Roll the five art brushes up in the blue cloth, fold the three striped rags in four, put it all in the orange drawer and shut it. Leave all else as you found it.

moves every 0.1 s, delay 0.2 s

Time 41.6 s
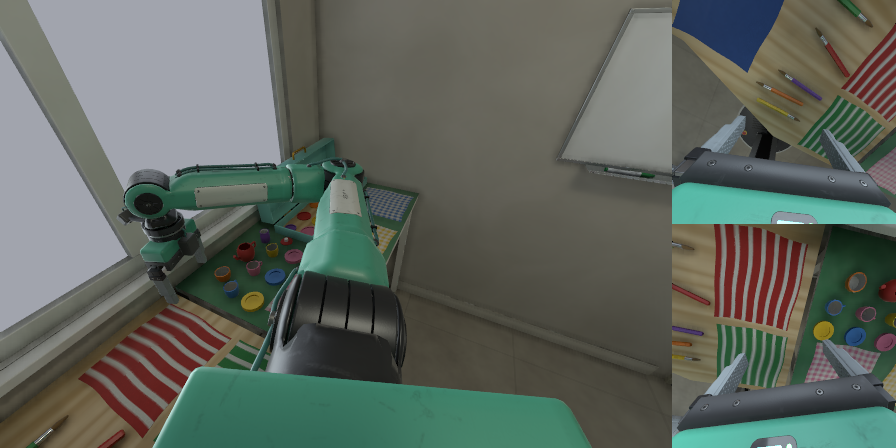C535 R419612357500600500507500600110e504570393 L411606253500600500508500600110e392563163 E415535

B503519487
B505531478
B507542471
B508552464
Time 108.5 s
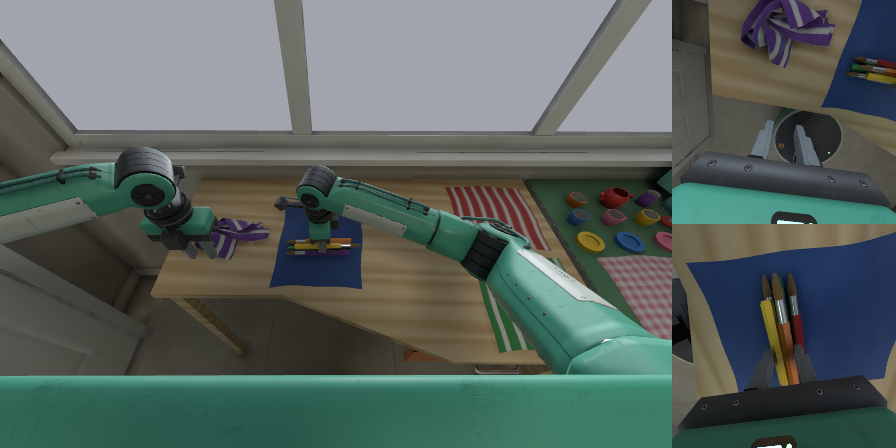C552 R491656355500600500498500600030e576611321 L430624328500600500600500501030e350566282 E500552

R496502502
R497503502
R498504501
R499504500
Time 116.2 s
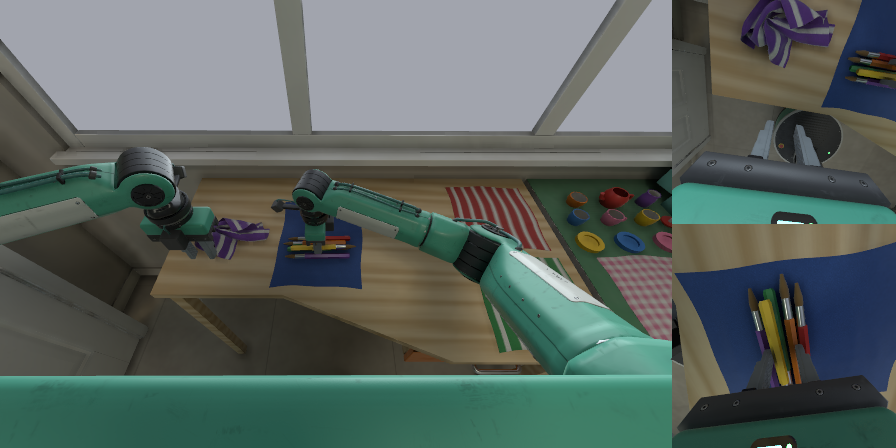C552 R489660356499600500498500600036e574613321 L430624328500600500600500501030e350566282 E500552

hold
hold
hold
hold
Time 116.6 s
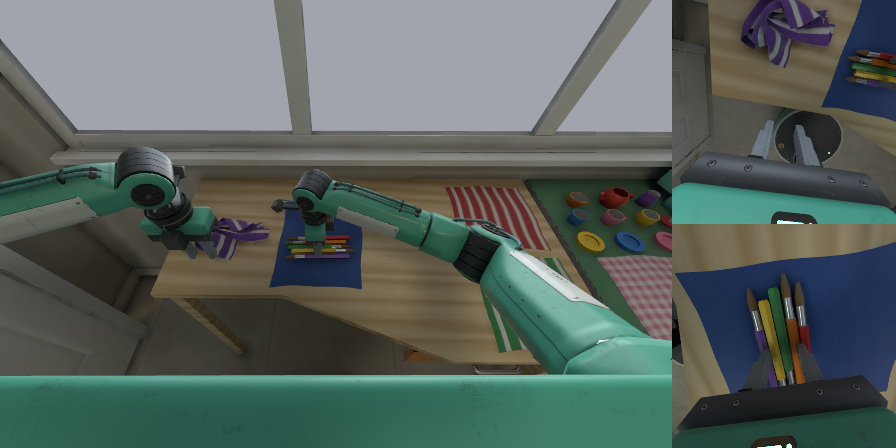C552 R489660356500600500498500600040e574613321 L430624328500600500600500501030e350566282 E500552

R500495500
R500491499
R500487499 L502500499
R501486499e500492505
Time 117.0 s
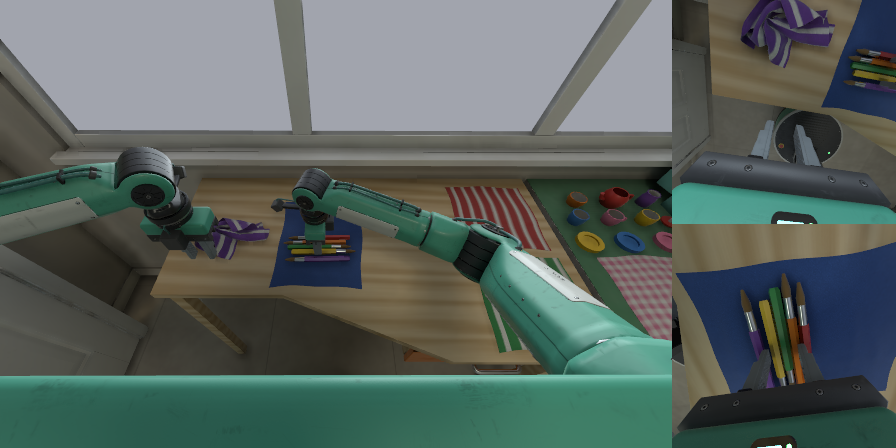C552 R488658356500600500498500600040e574612321 L430624328500600500600500501030e350566282 E500552

R501485499 L503501499
R501486498 L503501499
R501488498 L503501499
R501491499 L503501499
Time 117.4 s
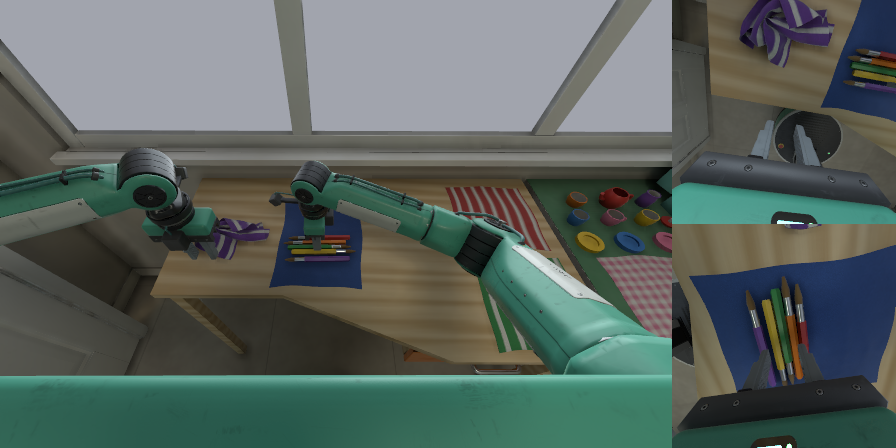C552 R488652356500600500498500600040e574609323 L431625328500600500600500501030e350566282 E500552

R501494498500501500500 L504502499
R502497497501502500497 L504502499501500500500
R503498496501504501500 L505502499
R504499495502505501500 L506502498502500500500
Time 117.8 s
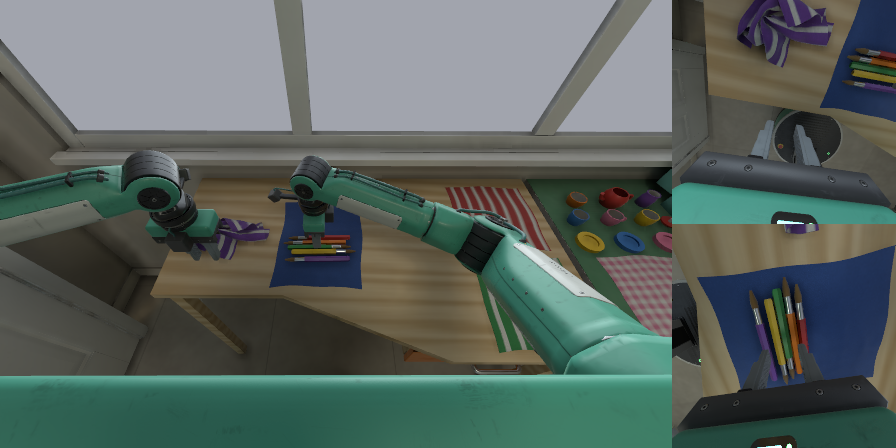C552 R489651356500600500500500600039e575609323 L432626328500600500600500501030e351567283 E500552

R504499494502507502500 L507503499503500500500
R505499493503508502500 L507504499504500500500
R507499492503509503500 L508504499504500500500
R507499491504510503500 L509504498504500500500
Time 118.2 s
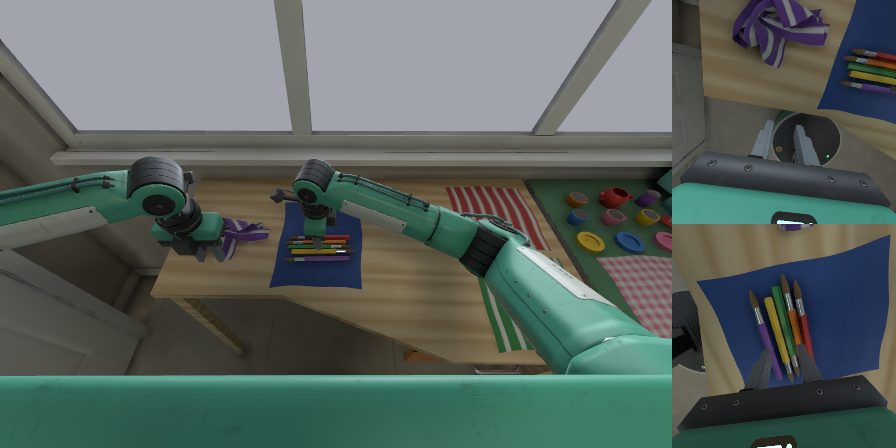C552 R491650353497600504511496599037e577611321 L434628328500600505600500501030e351568284 E500552

R508498490504512503497 L509505498505500500500
R508499490504513504500 L509506498505500500500
R508499489505514504500 L510506499505500500500
R509499489505514504500 L511506499506500500500
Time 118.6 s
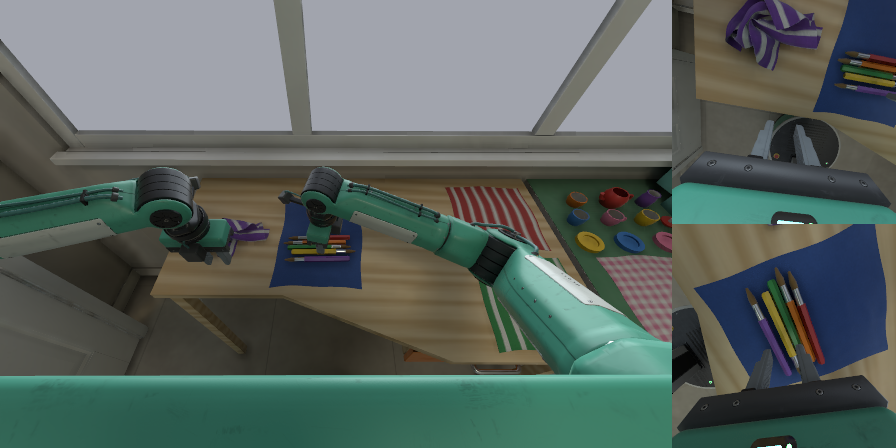C552 R493650350494599510526492596034e583615318 L437631328500599510600500501030e352570286 E500552

R510499487505515504500 L511507499506500500500
R510499487505516504500 L511507498506500500497
R510499487506516505500 L511507498507500500500
R510499487506517505497 L512507498507500500500
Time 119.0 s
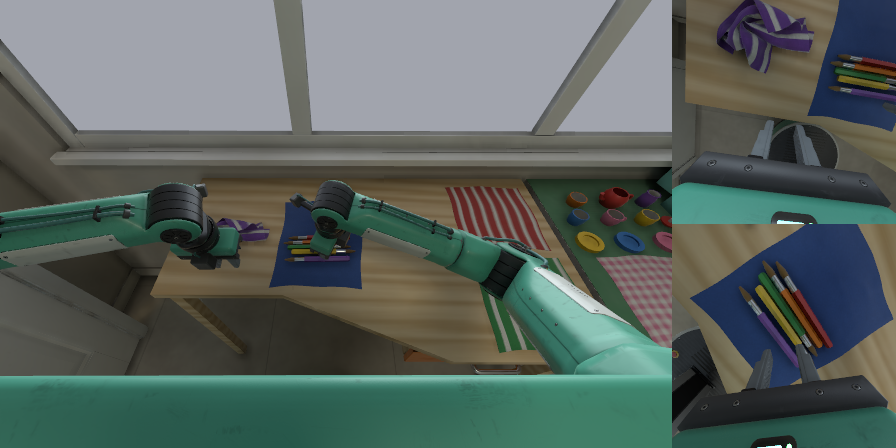C552 R497650345491598520550487586034e588619313 L442634328500598520600500501027e354572288 E500552

R510499487506517505500 L512507499507500500500
R509500488506517505500 L512507499507500500500
R510500488506517505500 L511508498507500500500
R510499488506516504500 L511507498507500500500
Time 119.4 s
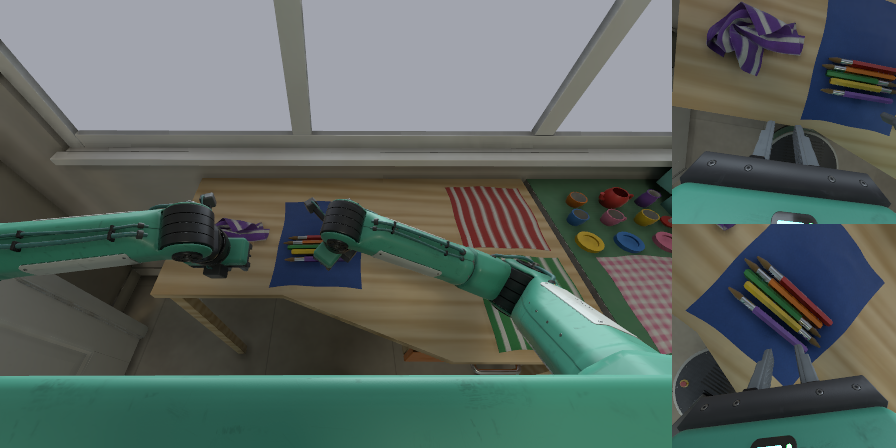C552 R501650340490595530570485570031e592625306 L446638327500596529600500501027e356576291 E500552

R510499488506516504500 L512507498507500500500e508508509
R509500488505516505497 L511508499507500500500
R509499489505516505500 L511508499507500500500
R509499489506515505500 L511508498506500500500
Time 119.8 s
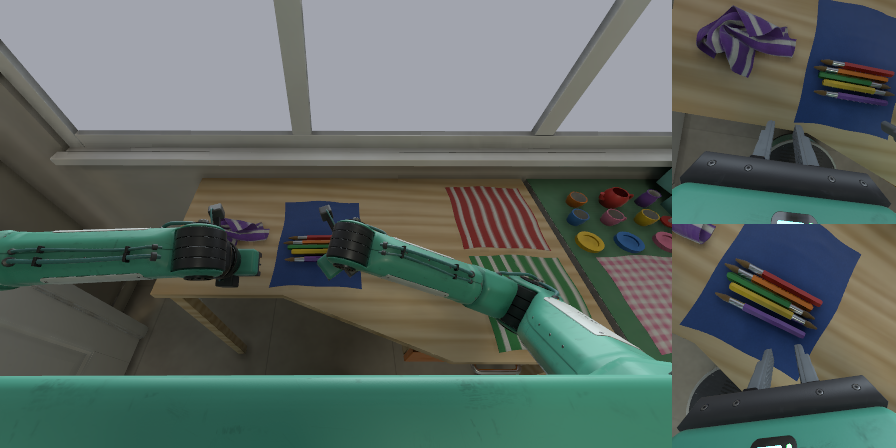C552 R505650336492592540585485550028e594630300 L451641327500592539600500501027e359580294 E500552

R508500490506514504500 L510508498506500500500
R507500491505513504500 L510507499506500500500
R506499492505512504500e501506491 L509507499506500500500
R506499493504511504500 L508507499505500500500
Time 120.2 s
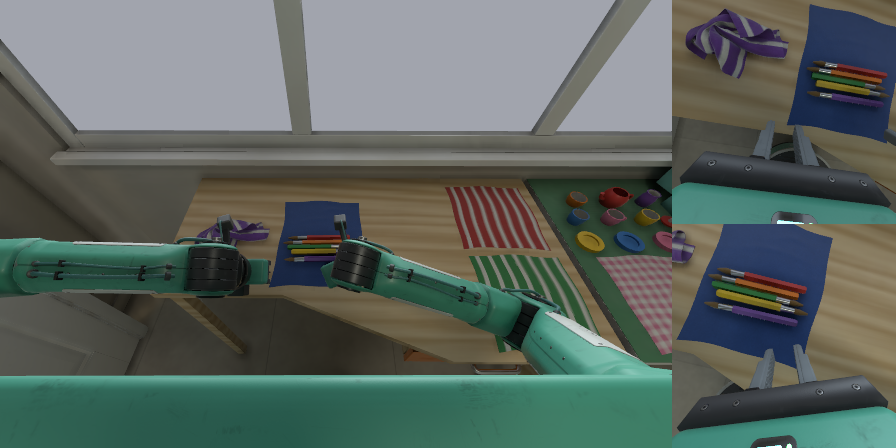C552 R508649332495588547594487533028e595634294 L454644327500589546600500501027e363585296 E500552

R506499494504510503500 L507507499505500500500
R504499495504509503497 L507507499504500500500
R503500496503507503500 L507507499504500500500
R502500497503505503500 L506507499504500500500
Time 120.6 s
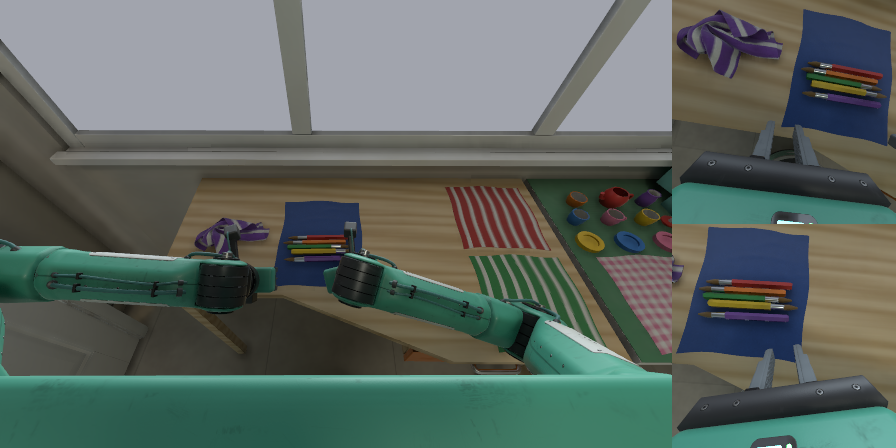C552 R510649330498585552598491518027e595637290 L457647327500586552600500501027e366590297 E500552

R502501498503504502500 L505506499
R501502499503504502500 L505506499502500500500
R501503500502503502500 L504508500503500500500
R501505499502503502500 L504508501503500501500
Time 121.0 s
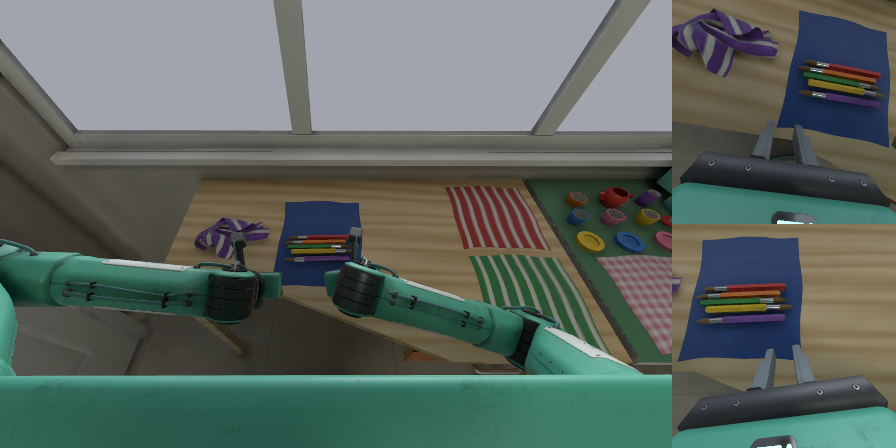C552 R510650330499583556599494511025e595638287 L459650327500584555600499501027e368593298 E500552

R501507499502503502500 L504508502503500500500e506504503
R501509499503503502500 L505508502502500500500
R501509500503503502500 L504508502502500500500
R501509499502502502500 L503507502502500500500
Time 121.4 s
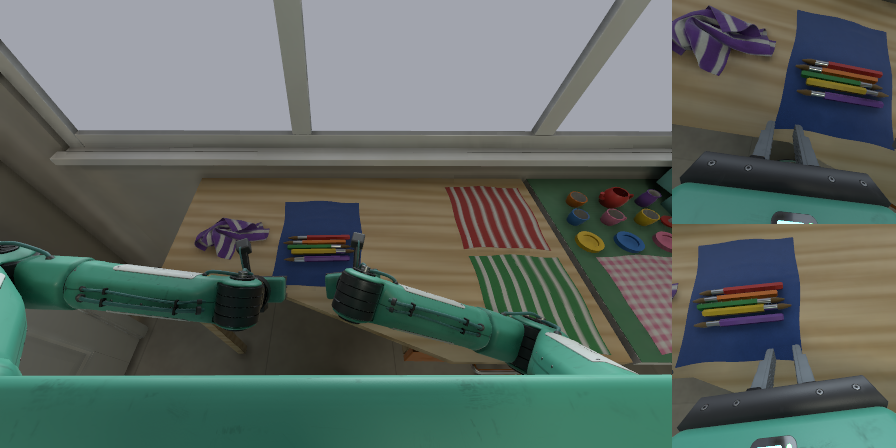C552 R510653330499581558600496506025e596639285 L461654328500581558600500501027e370596299 E500552

R501509499502502502500 L503507501502500500500
R501509499502502502500 L503506501
R501508500 L503505501501500500500
R501506500501501501500 L502504502501500500500
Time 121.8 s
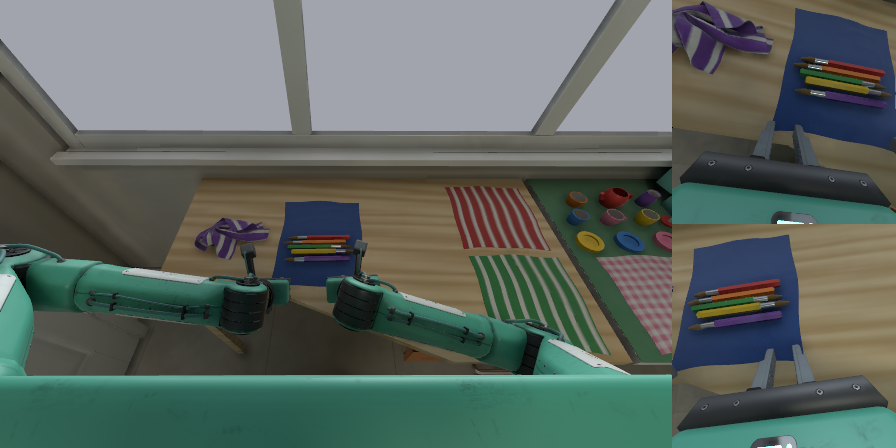C552 R511657330499580561600499503025e598641281 L462658329499580560600500501027e371598299 E500552

R500504499501501501500 L502503501501500500500
R500503499 L501502500501500500500
hold
hold
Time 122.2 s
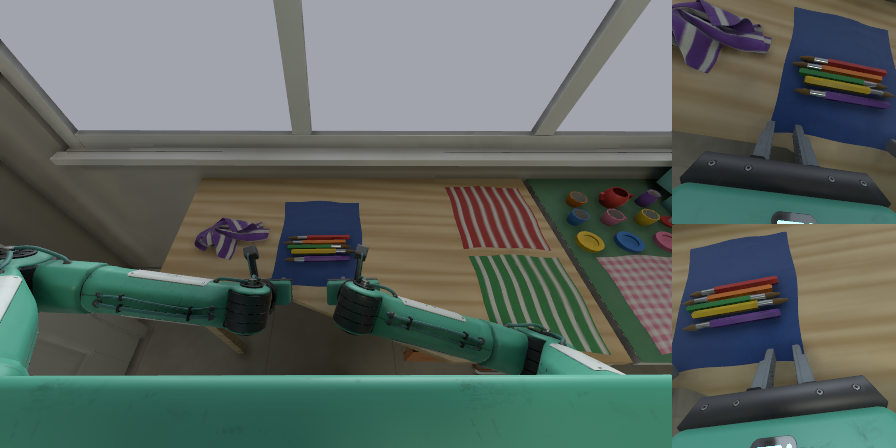C552 R511659330499579561600500502025e598641280 L462659330499579561600500501027e372599299 E500552

hold
Re504493510 L501499499
Re508483524
R501499500e510476534
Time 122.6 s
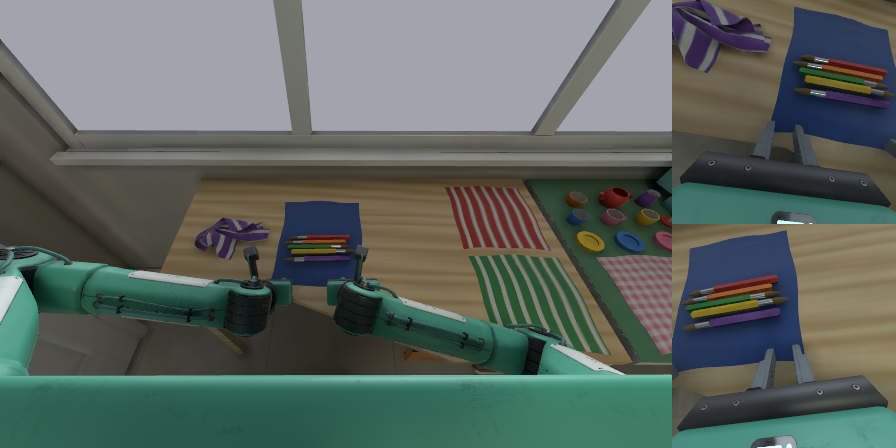C552 R511660330499579561600500502025e599640281 L463659330499579561600500501027e372600299 E500552

R501499500500501500500e509473536
R502499500e507472535
Re505470534
Re503469534
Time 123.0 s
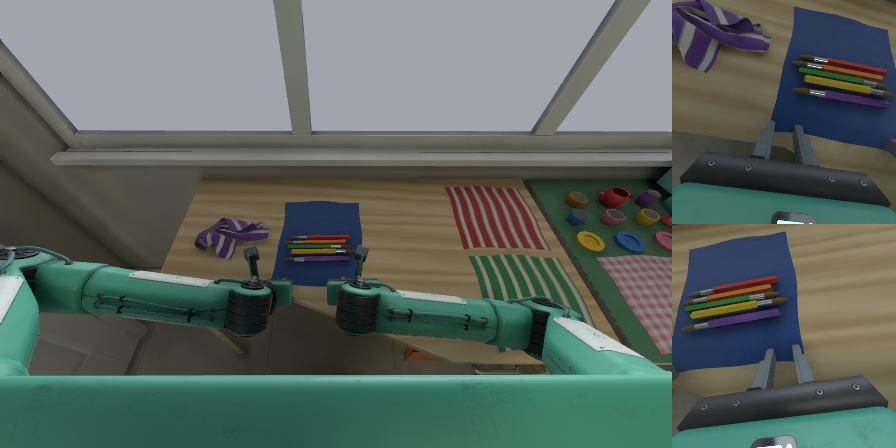C552 R511660330499579562600500501025e602630295 L463659330499579561600500501027e372600299 E500552

Re501469532
R501499500500500500500e499468531
R501499500e497467530
R501499500e495466529
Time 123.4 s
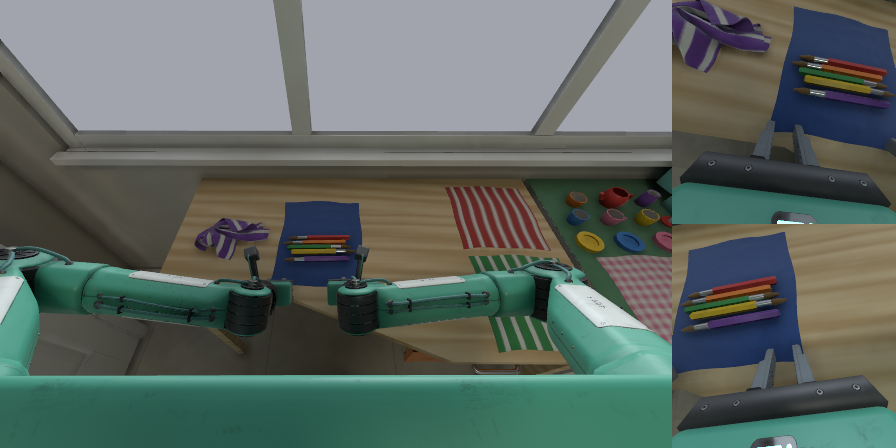C552 R510660330499579562600500501025e602617308 L463659330499579561600500501027e372600299 E500552

Re493465528
R501499500e492468524
Re495480514
hold
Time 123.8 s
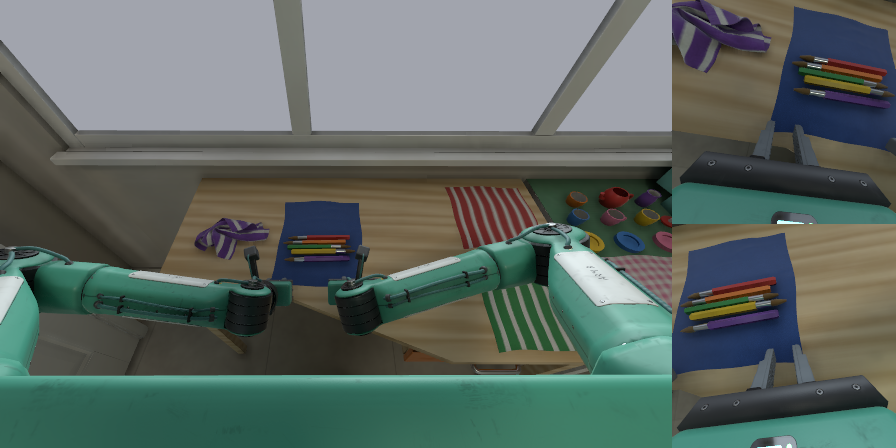C552 R511659330499579562600500501025e600603320 L463659330499579561600500501027e372600299 E500552

hold
hold
R501500499 L500501500
R502501499 L501502500
R502503500 L501503501
